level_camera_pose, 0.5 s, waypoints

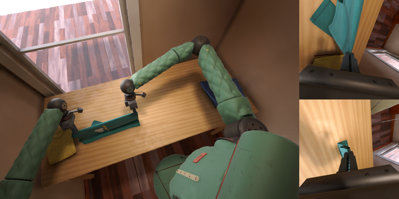R -100 850 360, 13 91 -39, 29 -42 -86, 4. L -458 835 224, 13 91 -40, 28 -42 -86, 4. Base. Camera 1001, 0 88 47, 100 0 0
R475713340513591461529458414004 L385709306513591460528458414004 B500500500

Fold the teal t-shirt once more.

R476712336514589457528454416006 L387708301514589457528454415005
